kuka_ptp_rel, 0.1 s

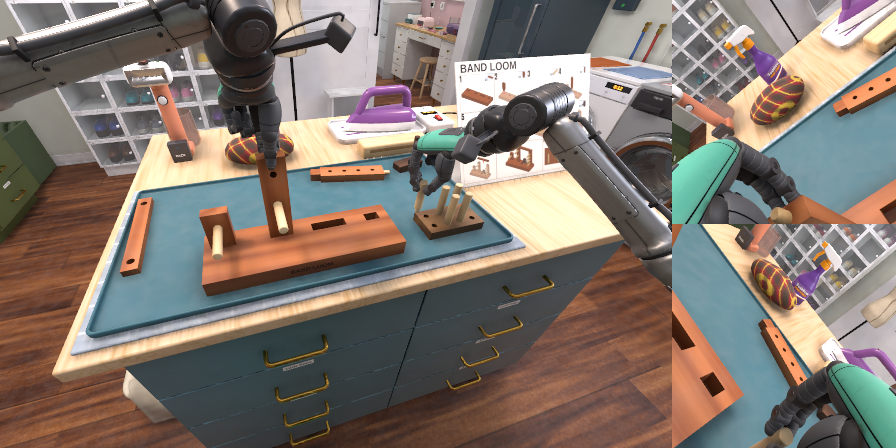R joints 55 43 -30 100 59 -74 -4, 599 -203 114, 17 0 -98, 81 56 15, 5, tips 15 36 124, 24 54 125, 7 57 125, -10 40 59, -21 40 54. L joints 107 30 -82 95 64 -93 75, 568 67 199, 0 -1 -100, -98 -22 0, 13, tips 14 -29 124, 24 -58 125, 6 -58 126, -10 -43 56, -22 -42 51. Torso joints 242. Base. Head -4 33. Camera 145 -6 415, 76 -6 -65, -7 -100 1

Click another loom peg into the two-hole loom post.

R: PTP_REL {A1 -1.53, A2 0.85, A3 -0.65, A4 4.36, A5 -2.28, A6 2.41, A7 -1.73}
R: GRIP(0.0)
L: GRIP(0.1)
